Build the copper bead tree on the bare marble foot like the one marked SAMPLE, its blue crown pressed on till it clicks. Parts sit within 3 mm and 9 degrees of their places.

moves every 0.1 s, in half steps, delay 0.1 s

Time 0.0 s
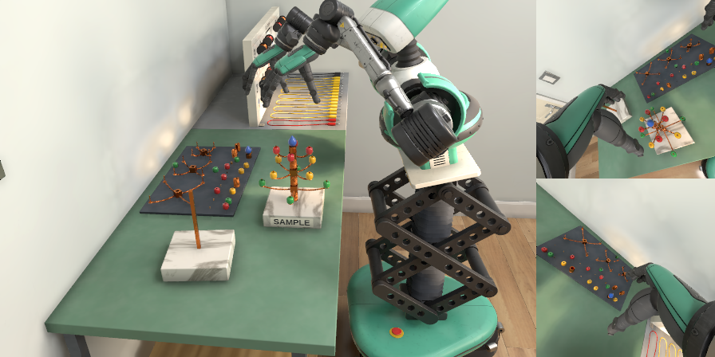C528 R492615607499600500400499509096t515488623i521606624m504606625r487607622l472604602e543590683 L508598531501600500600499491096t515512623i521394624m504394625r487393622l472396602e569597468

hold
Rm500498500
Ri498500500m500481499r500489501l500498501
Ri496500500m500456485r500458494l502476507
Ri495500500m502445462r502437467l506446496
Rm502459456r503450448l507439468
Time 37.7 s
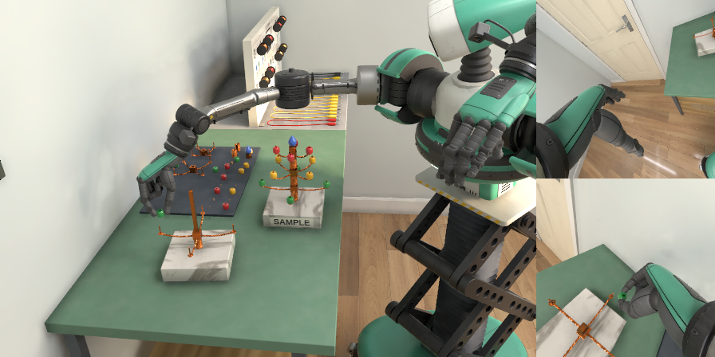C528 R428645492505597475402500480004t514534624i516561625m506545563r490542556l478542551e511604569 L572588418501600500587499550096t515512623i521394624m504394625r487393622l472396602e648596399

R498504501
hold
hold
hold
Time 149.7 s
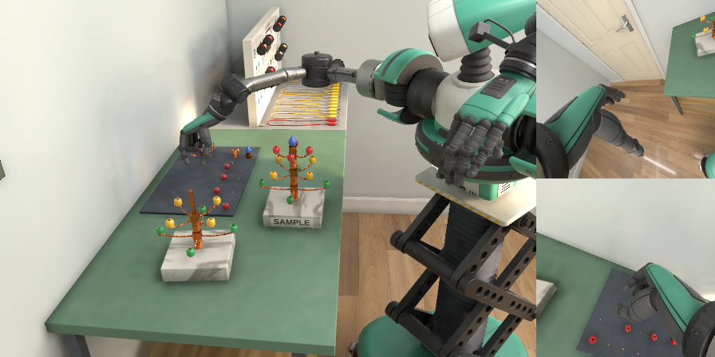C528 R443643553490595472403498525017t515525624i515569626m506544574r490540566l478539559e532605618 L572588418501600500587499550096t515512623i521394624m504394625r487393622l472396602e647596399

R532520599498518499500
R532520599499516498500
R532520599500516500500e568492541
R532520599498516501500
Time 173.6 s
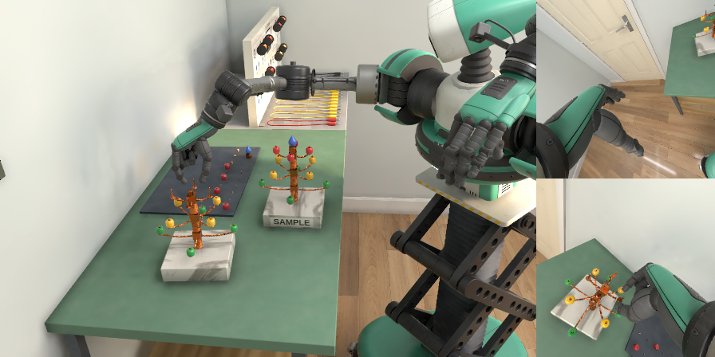C528 R450629498497600490400497494014t515526624i515567625m507544565r490540559l478540554e512602580 L572588418501600500587499550096t515512623i521394624m504394625r487393622l472396602e647596399

R505542596493502498500m500501504r500500502l501499504
R507542596493502498500m500501503r500500502l500500502
R507542596493500498500r500500502l500500502
R505544596494500500500r500500502
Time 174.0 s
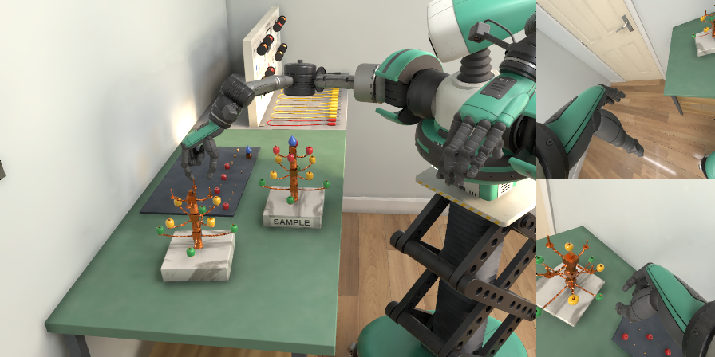C528 R451637517498599486400497496014t515526624i516567625m507543572r490540563l479539558e519606600 L572588418501600500587499550096t515512623i521394624m504394625r487393622l472396602e647596399

R505544596494502500500m500500501r500500502
R505544596493502498500r500500502
R507542596493502498500
R507542596494502500500
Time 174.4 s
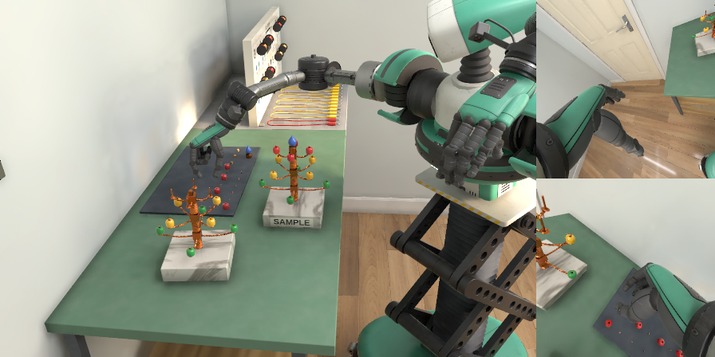C528 R452648540499598480400498497014t515526624i516567625m507543574r490540565l479539560e531607617 L572588418501600500587499550096t515512623i521394624m504394625r487393622l472396602e647596399

R504544595494502500500
R503540584
R504536572496500499500
R503532547
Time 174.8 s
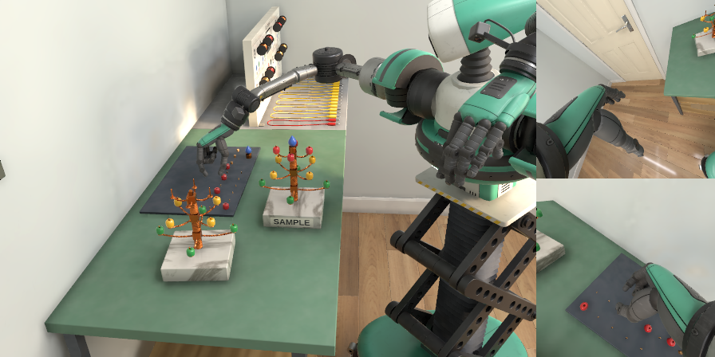C528 R453657560499597476400498498014t515526624i516567625m507543574r490540566l479539560e543604627 L572588418501600500587499550096t515512623i521394624m504394625r487393622l472396602e647596399

R501526525
R500516508
hold
hold
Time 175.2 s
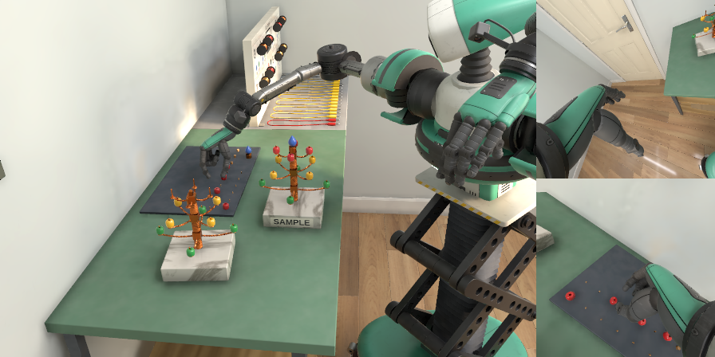C528 R453663567499597475400498498014t515526624i516567625m507543574r490540566l479539560e546603629 L572588418501600500587499550096t515512623i521394624m504394625r487393622l472396602e647596399

hold
hold
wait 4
R499512496498502499500
R500526494
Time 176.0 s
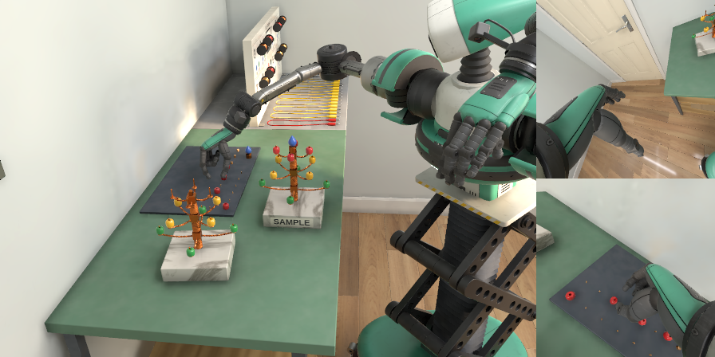C528 R453663566499597475400498498014t515526624i516567625m507543574r490540566l479539560e546603629 L572588418501600500587499550096t515512623i521394624m504394625r487393622l472396602e647596399

R500534492
R500536492
R500532492
R500522494
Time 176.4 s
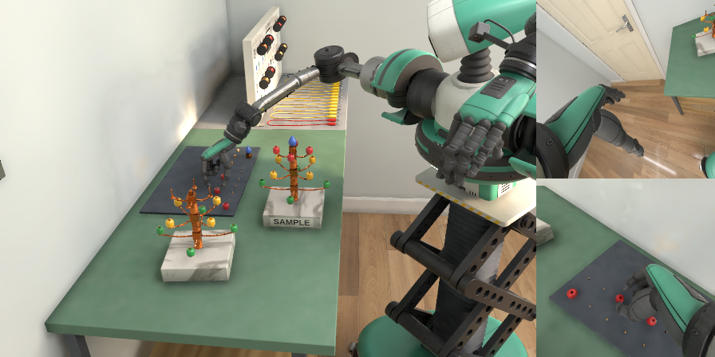C528 R453670564500597474400499498014t515526624i516567625m507543574r490540566l479539560e544604628 L572588418501600500587499550096t515512623i521394624m504394625r487393622l472396602e647596399

R501510498
hold
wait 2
R500500500t500504501i500495500
R500502500
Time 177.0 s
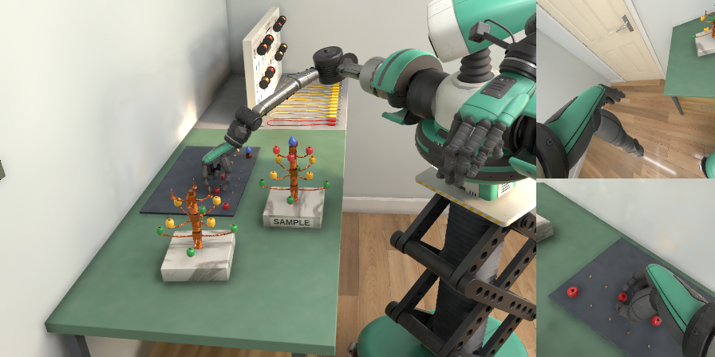C528 R453672564499597474400499499014t515526624i516567625m507543574r490540566l479539560e543605628 L572588418501600500587499550096t515512623i521394624m504394625r487393622l472396602e647596399

Rt500504500i500495500
R500500500t500505500i500495500
Rt499505500i500495500
Rt499502500
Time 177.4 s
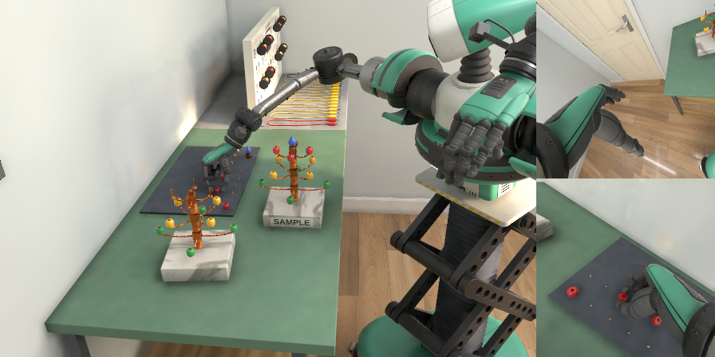C528 R453673564499597474400499499008t515530625i516562626m507543574r490540566l479539560e543605628 L572588418501600500587499550096t515512623i521394624m504394625r487393622l472396602e647596399

Rt500504498i501495498l500500499
R500496500t501508497i501491497m500500497r500500497l500500498
R500480500t502512496i502489496l501500497
R499460498m500500497r500500497
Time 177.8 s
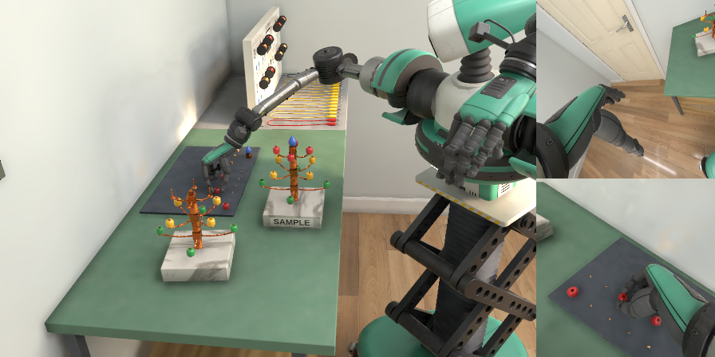C528 R453672564499597474400499499005t515531624i516560625m507543574r490540565l478539559e543605628 L572588418501600500587499550096t515512623i521394624m504394625r487393622l472396602e647596399

R497440482t501512497m500500497r500500497l501501497
R493430462m500500497r500500497
R489432439m500500497r500500497l500500498
R485440419m500500497r500500497l500500498
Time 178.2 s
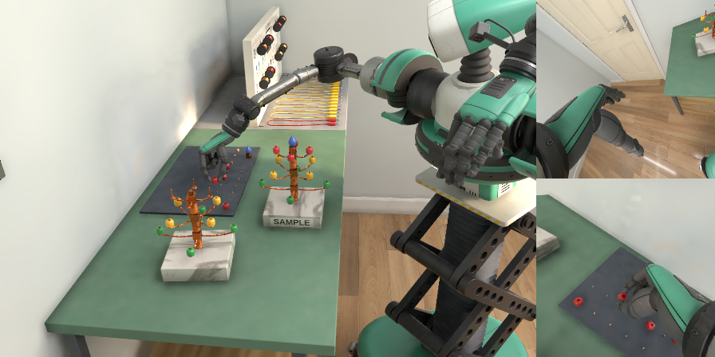C528 R452661560499596474400499499004t516532624i516560625m507544569r490540561l479540555e542605627 L572588418501600500587499550096t515512623i521394624m504394625r487393622l472396602e647596399

R481444412502500499500e443508454
R480446410i502489496m500500497r500501497l500501498
R482446409
R484450409m500500497l500501498
